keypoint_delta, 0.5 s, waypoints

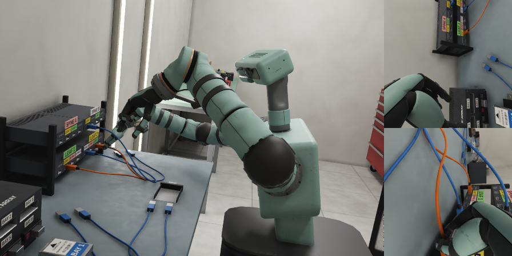R -278 495 1590, -58 81 8, -14 0 -99, 0, tips 13 31 104, 14 47 104, 6 37 54. L -117 247 935, -33 87 -37, 74 0 -67, 26, tips 13 -13 105, 13 -66 106, 5 -37 62. Base. Camera 561, 3 23 97, 99 -11 0

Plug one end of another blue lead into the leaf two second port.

R518421489506496534492495504t500486501i500515501m500501504 L500500500497500504503500497t500499500i500500500m500500500 B500500500
